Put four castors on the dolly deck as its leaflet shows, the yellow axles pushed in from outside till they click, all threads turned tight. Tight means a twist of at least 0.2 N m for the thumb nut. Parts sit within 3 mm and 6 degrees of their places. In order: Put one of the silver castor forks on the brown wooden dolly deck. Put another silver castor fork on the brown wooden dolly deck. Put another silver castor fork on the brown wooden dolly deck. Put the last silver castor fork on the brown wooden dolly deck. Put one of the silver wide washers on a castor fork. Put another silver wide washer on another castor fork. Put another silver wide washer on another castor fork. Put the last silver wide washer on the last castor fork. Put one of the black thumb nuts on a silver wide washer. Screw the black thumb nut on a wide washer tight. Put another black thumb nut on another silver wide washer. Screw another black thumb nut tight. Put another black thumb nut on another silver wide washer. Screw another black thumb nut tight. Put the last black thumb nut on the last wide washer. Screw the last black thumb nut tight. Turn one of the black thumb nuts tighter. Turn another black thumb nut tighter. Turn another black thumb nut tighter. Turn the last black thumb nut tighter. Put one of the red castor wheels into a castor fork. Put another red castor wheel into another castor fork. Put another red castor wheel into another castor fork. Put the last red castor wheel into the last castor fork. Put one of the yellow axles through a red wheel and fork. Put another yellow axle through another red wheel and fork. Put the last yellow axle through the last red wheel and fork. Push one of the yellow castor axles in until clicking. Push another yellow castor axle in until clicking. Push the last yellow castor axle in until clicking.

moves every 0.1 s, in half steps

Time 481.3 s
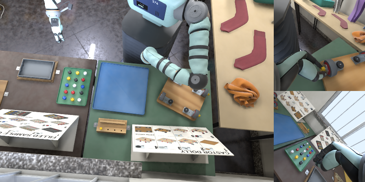C571 R416714392500599483506483402000t509536602i519538604m502542606e411660494 L563756365549557434457450425003t513473604i513451605m506463556e582699333

hold
hold
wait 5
Li500504499
Lt500498500i500502500
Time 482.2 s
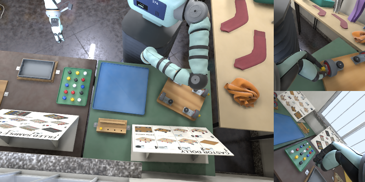C571 R416714392500599483506483402000t509536602i519538604m502542606e411660494 L563756365549557434457450425004t513473604i513451606m506463556e582699333

Lt500501500i500499500
hold
Lt500502500i500498500
Lt500503500i500498500
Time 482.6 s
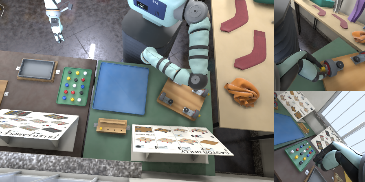C571 R416714392500599483506483402000t509536602i519538604m502542606e411660494 L563756365549557434457450425006t513475604i513449606m506463556e582699333

Lt500505500i499495500
Lt500503500i499494500m500500502
Lt500501500m500499503
hold
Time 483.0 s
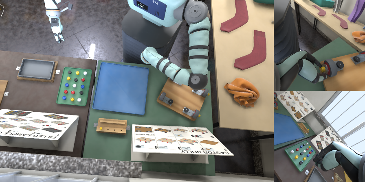C571 R416714392500599483506483402000t509536602i519538604m502542606e411660494 L563756365549557434457450425013t513478604i512444606m506463558e582699333

Lm500500502
Lm499500502
L502496501
L494482504t500501500i500499499m500500502
L486464509
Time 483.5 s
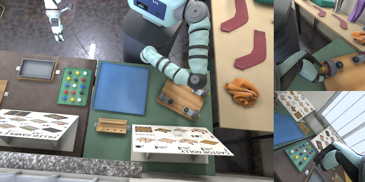C571 R416714392500599483506483402000t509536602i519538604m502542606e411660494 L562754366548557434457450425013t513478604i512443605m505463561e581697333

L481448505500498504500
L479440494503492510500m500501501
L468456472506484517500e531470493
L453476451509476527500e549494500
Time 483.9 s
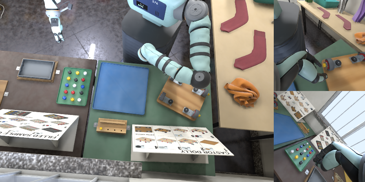C571 R416714392500599483506483402000t509536602i519538604m502542606e411660494 L555744362547565440469449420013t513479604i512442605m505464562e581689331

L439488437510472536500e552510505
L431494430508470540500e544522509
L428496427507470543500
L428496427506472545500
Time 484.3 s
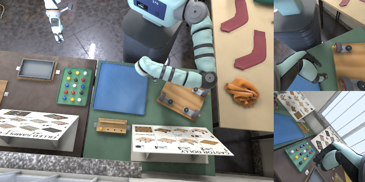C571 R416714392500599483506483402000t509536602i519538604m502542606e411660494 L538743348537582456504451413013t513479604i512442605m505464562e590692332

L430496427504474545500
L431496430502474544500
L431496430500474545500e498550516
L429496429497476546500e491556518
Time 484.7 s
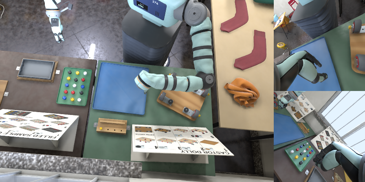C571 R416714392500599483506483402000t509536602i519538604m502542606e411660494 L521743332516592464536460416013t513479604i512442605m505464562e592701335

L431498430495478545500e484554519
L431498430495480545500
L430498432491480546500
L432500432489480545500
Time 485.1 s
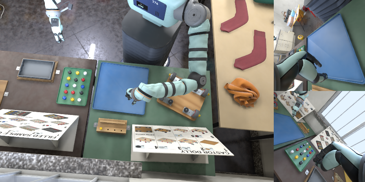C571 R416714392500599483506483402000t509536602i519538604m502542606e411660494 L504743317491592462560474424013t513479604i512442605m505464562e587711339

L432500432487482544500
L430500432483484543500
L429502434481484542500
L429502434479484541500
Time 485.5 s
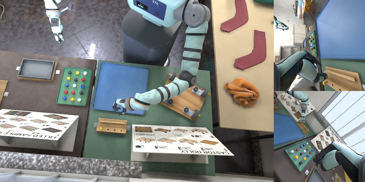C571 R416714392500599483506483402000t509536602i519538604m502542606e411660494 L487743302469581451574489434013t513479604i512442605m505464562e578719343

L431504434478486539500
L434506438475488535500
L441514447477488532500
L453520456479490526500
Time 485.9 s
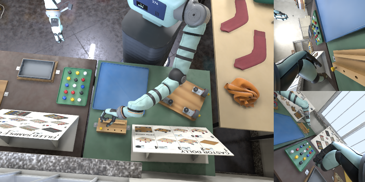C571 R416714392500599483506483402000t509536602i519538604m502542606e411660494 L471745289455563437581499441013t513479604i512442605m505464562e566722347

L469526469485494516500
L482528480491496507500
L493518491
L501506498
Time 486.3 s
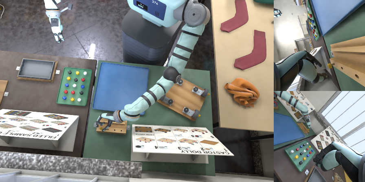C571 R416714392500599483506483402000t509536602i519538604m502542606e411660494 L467749284453557433582500443013t513479604i512442605m505464562e559721349

hold
hold
L503512503
L503524503
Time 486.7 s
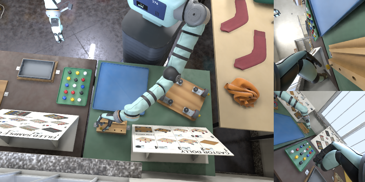C571 R416714392500599483506483402000t509536602i519538604m502542606e411660494 L467752285454557432582500443013t513479604i512442605m505464562e559722350

L504524501
L504516501
L504506501
hold
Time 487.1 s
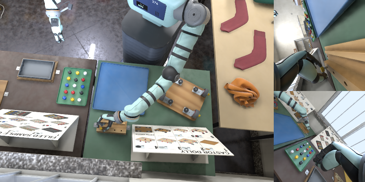C571 R416714392500599483506483402000t509536602i519538604m502542606e411660494 L467755285454557432582500443013t513479604i512442605m505464562e558722351

hold
Lt500495500i500503500
hold
Li500504500
Lt500496500i500504500
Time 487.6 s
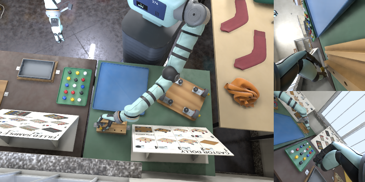C571 R416714392500599483506483402000t509536602i519538604m502542606e411660494 L467755285454557432582500443007t513474604i513445605m505464562e558722351

Lt500496500i500504500
Lt500496500i500504500
Lt500497500i500504500
Lt500498499i500502499
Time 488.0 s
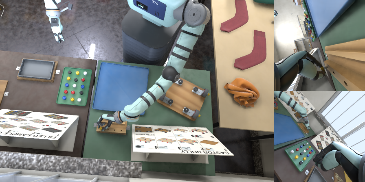C571 R416714392500599483506483402000t509536602i519538604m502542606e411660494 L467755285454557432582500443003t513472605i513448606m505464562e558722351

Lt501494498i501506498m500500498
Lt501490497i502509497m500500497
Lt501490497
Lt501490497i502509497m500500497
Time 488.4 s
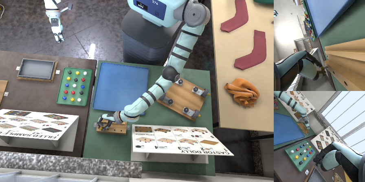C571 R416714392500599483506483402000t509536602i519538604m502542606e411660494 L467755285454557432582500443002t513470604i514449605m506464560e558722351

Li501510497m500500497
Lt500494498i500506498
Lt500496499i500504499m500500497
L503492503
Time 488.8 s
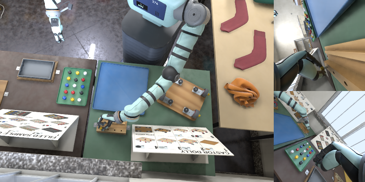C571 R416714392500599483506483402000t509536602i519538604m502542606e411660494 L467755285454557432582500443002t513471604i513449605m506464556e558722351

L503480503m500499499
L504466501
L504456501
L505452504
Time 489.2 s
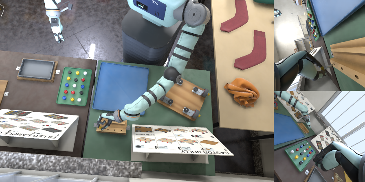C571 R416714392500599483506483402000t509536602i519538604m502542606e411660494 L467748285454557432583500444003t513471604i513449605m506463556e560722349

L507452505503502499500
L518456514507506492500
L533462526513510484500
L550470537518514475500t501495498
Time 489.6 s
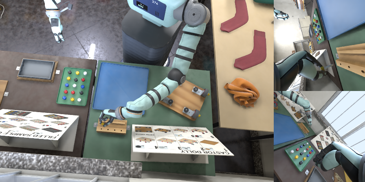C571 R416714392500599483506483402000t509536602i519538604m502542606e411660494 L473740289456566439579496439003t513471604i513449605m506463556e564719346

L561482548521518468500t501494498i501506498
L567490554521520463500t501493498i501507498m500500499
L569494555520522461500t501492498i501509498m500500498
L569496555516524459500t501491497i501509497
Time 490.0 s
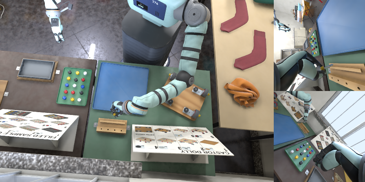C571 R416714392500599483506483402000t509536602i519538604m502542606e411660494 L487739301469584455567485427002t513470604i513449605m506463554e573715341

L569496555512524458500t501490497i501510497m500500498
L568496557510524457500
L569496559509526456500i502510497
L570496557505528455500
